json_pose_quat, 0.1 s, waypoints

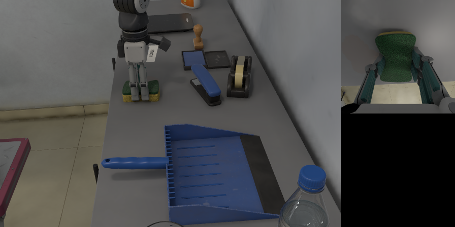R 609 -372 28, 1 0 -100, -100 8 -1, 48. Camera -315 -434 552, 83 -1 -55, -5 -100 -5
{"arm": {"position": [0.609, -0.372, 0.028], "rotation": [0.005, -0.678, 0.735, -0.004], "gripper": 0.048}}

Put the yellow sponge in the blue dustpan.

{"arm": {"position": [0.609, -0.373, 0.048], "rotation": [0.001, -0.675, 0.738, 0.001], "gripper": 0.046}}
